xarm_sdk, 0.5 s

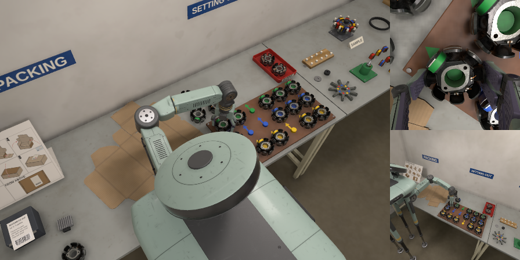R 532 -399 34, 0 0 -100, -77 -64 0, 82. Base. Camera -119 190 1225, 48 -31 -82, -55 -83 0
arm.set_servo_cartesian([531.9, -399.1, 34.0, -180.0, -0.1, -50.0])
arm.set_gripper_position(581)
base.move(0.0, 0.0, 0.0)

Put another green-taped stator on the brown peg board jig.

arm.set_servo_cartesian([531.8, -399.1, 33.0, -179.9, -0.2, -50.0])
arm.set_gripper_position(660)
base.move(0.0, -0.2, 0.0)
